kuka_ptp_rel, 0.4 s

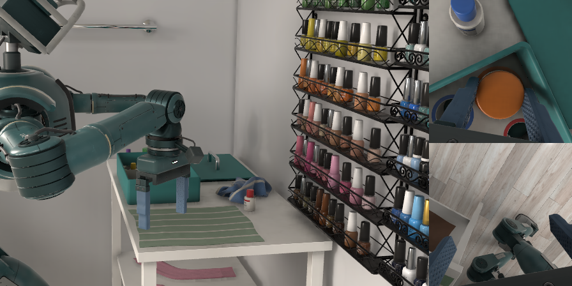R joints 93 84 -79 129 -80 101 -89, 319 -338 868, 0 0 -100, -70 -71 0, 110. L joints 47 75 -47 82 63 -78 57, 474 585 754, 22 27 -94, 79 -62 1, 50. Torso joints 235. Base. Camera 129 -1584 1273, 22 95 -20, 98 -22 2

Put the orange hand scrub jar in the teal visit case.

R: PTP_REL {A1 0.00, A2 0.10, A3 0.01, A4 0.02, A5 0.01, A6 -0.03, A7 -0.07}
L: PTP_REL {A1 -0.10, A2 0.14, A3 0.01, A4 0.24, A5 -0.05, A6 0.17, A7 0.22}
L: GRIP(65.5)
